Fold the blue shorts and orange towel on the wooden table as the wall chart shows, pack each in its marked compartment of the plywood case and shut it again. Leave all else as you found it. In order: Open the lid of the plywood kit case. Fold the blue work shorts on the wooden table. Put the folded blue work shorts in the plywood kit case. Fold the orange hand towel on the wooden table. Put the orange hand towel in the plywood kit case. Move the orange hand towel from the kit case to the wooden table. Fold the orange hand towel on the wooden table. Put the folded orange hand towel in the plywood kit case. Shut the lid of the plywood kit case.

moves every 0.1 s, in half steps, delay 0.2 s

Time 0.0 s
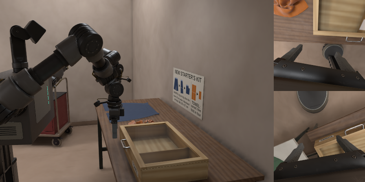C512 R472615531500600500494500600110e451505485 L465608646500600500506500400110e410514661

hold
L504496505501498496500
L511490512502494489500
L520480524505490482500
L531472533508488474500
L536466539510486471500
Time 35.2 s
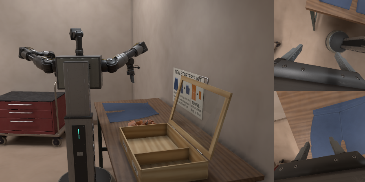C512 R488619887513599503523500403066e510528836 L315616866534594507522499403110e242537824

B511500500
hold
hold
hold
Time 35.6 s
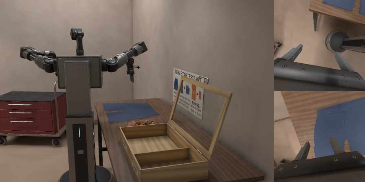C512 R488619894513599503523499403066e510528844 L315616873534594507522499403110e242537832

R507506497 L518504503500500500496
R513516502 L540512513500500500488
R524530504 L566522521
R531538504500500500497 L585526525499500502480
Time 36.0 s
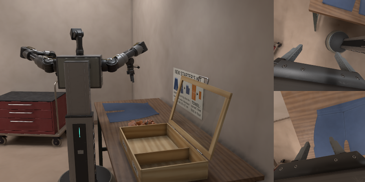C512 R489619893514599503523500403066e510529844 L318616873534594507523500403110e244537835

R533540501 L595528524501500503500
R533538501 L595526524501500503492e586502572
R532536500 L592526525e585504564
R530536502e518536495 L591526524500500500493e587510557
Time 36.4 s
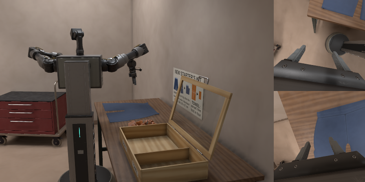C512 R495627894513599503523500403063e513534843 L336622878532594507522500403082e259539850

R530538502 L592528525e587516553
R532540500 L594528526502498501492
R533540501500500500497e513532495 L594528526
R532538503e513536495 L592526525502500501492
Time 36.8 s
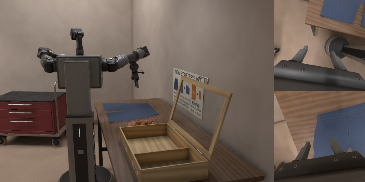C512 R500634894514599503523500403063e515539843 L352627882532595507523499403069e272540858

R530538502e515536493 L592528525502500501500
R530538502e511532495 L591530524502500501496
R532538500e513534492 L589536523
R533538501 L585544522500500500500
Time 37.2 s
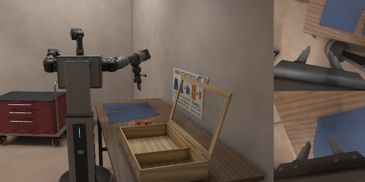C512 R507642894513599503523500403060e518546842 L371633888530595507523500403055e291544866

R532538503 L583552521
R530538502503498499497e505528496 L577560519
R530538502e506528495 L572562518
R532538500e505532496 L574564517
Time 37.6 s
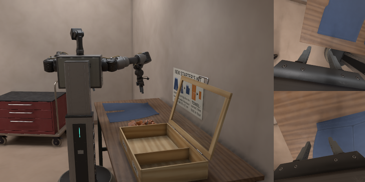C512 R514651895513599503523500403060e519553841 L390643893530595507523500403055e314554871

R533536501500500500500e502532501 L575562518
R532538500e502526501 L571564517
R526530501 L559552514
R516522501 L542540510
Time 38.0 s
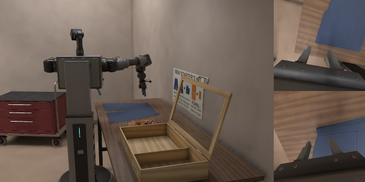C512 R520657895513599503524500403057e520558841 L403655896530595507523500403055e327562870

R506510502500500500497 L520520506
R500502500500500500497 L506506502
hold
R500498500500500500497
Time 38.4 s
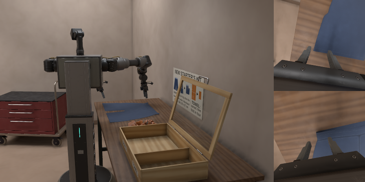C512 R523662895513599503524500403057e520561841 L411662898530595507523500403055e339569868

hold
hold
hold
hold
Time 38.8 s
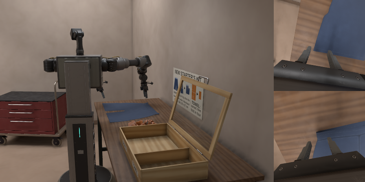C512 R523662895513599503524500403054e520561841 L411662898530595507523500403055e339569868

R498510499 L499510502
R500524500501500498496 L499524502500500500495
R504542501 L500542500
R506552502500502500496 L499552502
R506558502 L499558502
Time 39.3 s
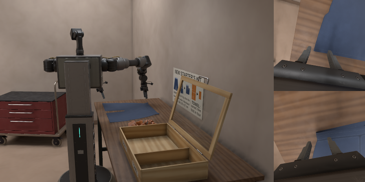C512 R523664895514599503524500403052e519562842 L410664898530595507523500403051e339571867

R502556501 L499556502
R500548500 L498548499
R500534500 L498534499500498500497
R500518500 L498518499500498500497
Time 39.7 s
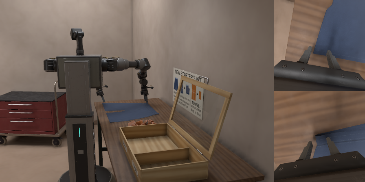C512 R524675896513599503523500403048e517569845 L410675898530595507523500403050e342579865

hold
hold
hold
hold
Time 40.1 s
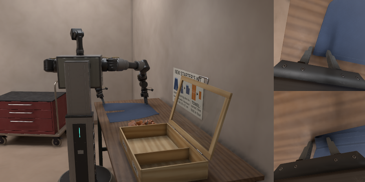C512 R524680896514599503523500403048e516572846 L410679898530595507524500403047e343583864

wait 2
R500502500 L500502500
R500506500 L500506500
hold
L500504500
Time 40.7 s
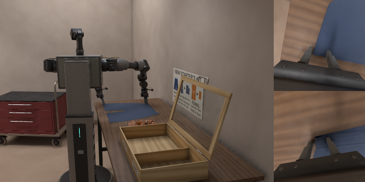C512 R524680896514599503523500403048e516572846 L410679898530595507524500403047e343583864

hold
hold
R500504500500500500493 L500504500500500500494
hold
hold
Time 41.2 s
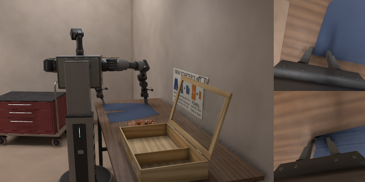C512 R524680896514599503523500403048e515572846 L410680898530595507524500403043e343583864

hold
R499504502503500499493 L499504502502500501490
L499504502502500501490
hold
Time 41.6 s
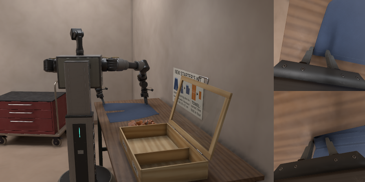C512 R524680895514599503523500403035e515572846 L410679898530595507524500403032e343583864

L499504502500500500503
R501504503500500500490 L499504502500500500493
R501504503500500500490 L500504500499500502490
L500504500499500502490
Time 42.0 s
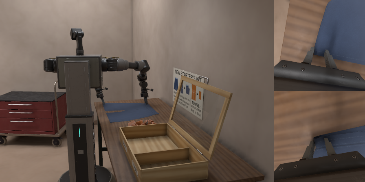C512 R524680895514599504523500403028e516572845 L410679898530595507524500403035e343583864

hold
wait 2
R501504503500498500493 L499504502502500501493
Le504494501
R499504502502500501500
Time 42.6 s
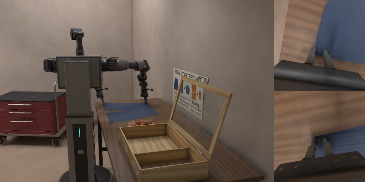C512 R524680896514599503523500403025e515572846 L410680898530595507523499403025e344583864

L498504503500500500500
hold
hold
hold
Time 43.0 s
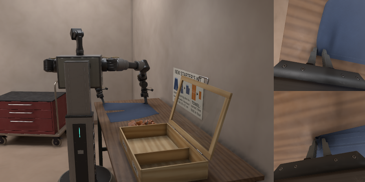C512 R524680896514599504523500403019e516572845 L410679897530595507523500403019e344582864

R501506503500500500493 L498504503500500500492
hold
hold
hold
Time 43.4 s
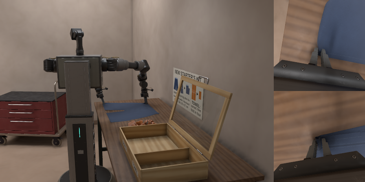C512 R524680896514599504523500403019e516572845 L410679898530595507523500403012e344582864

R502504501500500500495 L499504502502498501495
hold
L499504502499500502503
R500506500
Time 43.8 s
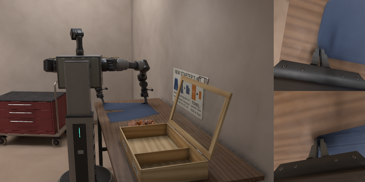C512 R524680896514599503523500403009e515572846 L410679898530595508524500403006e344582864

hold
hold
L499504502
L499504502500500500495
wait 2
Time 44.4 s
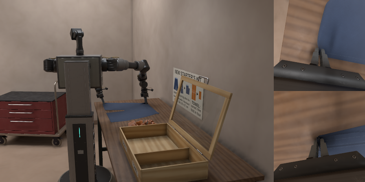C512 R524680896514599503523500403009e516572846 L410679898530595507523500403008e344582864

hold
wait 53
R502498501 L499496502
R500492500 L499488502501500498500
R500488500503500499500 L499482502
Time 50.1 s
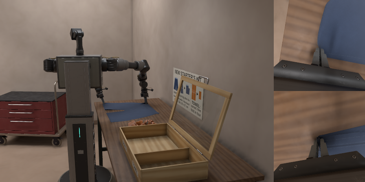C512 R524680896514599504523500403009e516572846 L411679898530595507523500403003e344582864

R500486500504500501500 L498478499502500497500
R499482497506500502500 L499470494501500496500
R502476494506500502500 L500460493502500494500
R503472492507500500500 L501452488501500491500
